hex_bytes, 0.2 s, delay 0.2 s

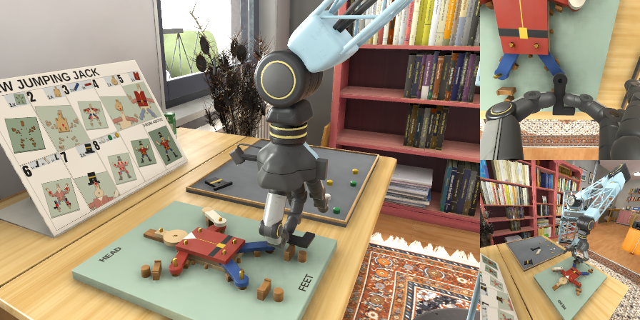R 76 360 582, 1 100 1, 48 -2 88, 12, tips 0 -20 158, 30 116 163, 0 16 160, -30 118 163. Base. Camera 421, 0 35 94, 100 1 0

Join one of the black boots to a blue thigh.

800800800800800800F1B800800800800800800800800800800800800800800800
